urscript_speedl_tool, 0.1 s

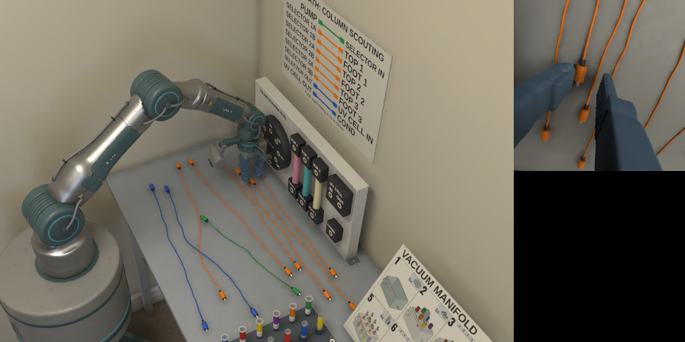R -33 1411 1470, -5 100 -3, -87 -5 -48, 30. Base. Camera 1451, 0 69 73, 100 0 0

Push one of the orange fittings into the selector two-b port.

speedl(in_tool([0.015, 0.017, 0.054, 0.09, 0.04, 0.00]), a=5)
rq_move(145)
set_base([0.000, 0.000, 0.00])
